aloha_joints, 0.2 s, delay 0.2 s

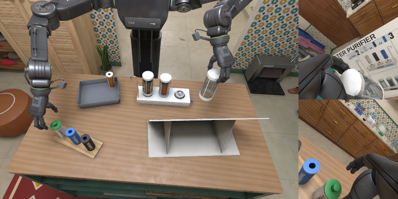R joints 95 44 -107 66 75 -49 42, 689 -333 163, -1 0 -100, 98 -18 -1, 68, tips 12 -1 105, 19 80 106, 5 80 105, -8 33 56, -18 33 50. L joints 144 55 -138 111 79 -69 79, 531 315 308, 0 0 -100, -89 -46 0, 49, tips 13 -8 105, 20 -70 105, 5 -70 105, -8 -36 47, -18 -35 43. Torso joints 741. Base. Camera 1012 85 775, -59 -3 -80, -6 100 2
[2.507, 0.966, -2.414, 1.938, 1.374, -1.210, 1.371, 0.61, 0.013, -0.008, 0.105, 0.020, -0.070, 0.105, 0.005, -0.070, 0.105, -0.008, -0.036, 0.047, -0.018, -0.035, 0.043, 1.652, 0.764, -1.862, 1.146, 1.307, -0.854, 0.730, 0.84, 0.012, -0.001, 0.105, 0.019, 0.080, 0.106, 0.005, 0.080, 0.105, -0.008, 0.033, 0.056, -0.018, 0.033, 0.050, 0.741, 0.000, 0.000, 0.000]

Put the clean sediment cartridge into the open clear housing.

[2.507, 0.965, -2.414, 1.937, 1.376, -1.210, 1.370, 0.43, 0.015, -0.041, 0.097, 0.019, -0.053, 0.103, 0.005, -0.053, 0.101, -0.008, -0.036, 0.047, -0.018, -0.035, 0.043, 1.600, 0.751, -1.870, 1.121, 1.282, -0.803, 0.748, 0.75, 0.012, 0.002, 0.105, 0.019, 0.077, 0.106, 0.005, 0.075, 0.106, -0.008, 0.033, 0.056, -0.018, 0.033, 0.050, 0.741, 0.000, 0.000, 0.000]
